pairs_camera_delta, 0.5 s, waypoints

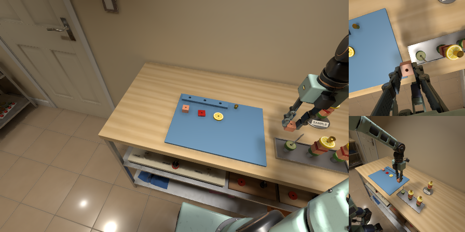R 423 22 599, 0 62 78, 96 22 -18, 30. Base. Camera 659, 0 -63 -78

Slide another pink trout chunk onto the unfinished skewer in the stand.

position x=+58 y=+0 z=-11 rotation rx=+0.0 ry=-0.8 rz=-1.3 grip=-2 | base forward=+0 left=+0 turn_left=+0.0
